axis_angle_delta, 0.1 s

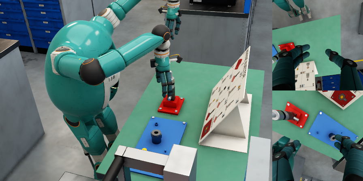R 457 -190 1110, 1 -2 -100, 55 -84 2, 96, tips 0 -59 145, 12 54 146, -12 54 146. L 394 232 1155, 0 -1 -100, 25 97 -1, 42, tips 0 30 146, 12 -29 147, -12 -30 147. Base. Camera 787 -1260 1849, -32 76 -56, 94 34 -7

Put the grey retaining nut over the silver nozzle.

right position: 0.1 -5.1 -3.4; rotation: 0.00 0.03 1.00 16.0; gripper: 8.0; thumb: 0.0 0.6 0.0; index: 0.0 -1.3 0.0; middle: 0.0 -1.3 0.0
left position: 0.0 0.0 0.0; thumb: 0.0 0.0 0.0; index: 0.0 0.0 0.0; middle: 0.0 0.0 0.0
base: 0.0 0.0 0.0
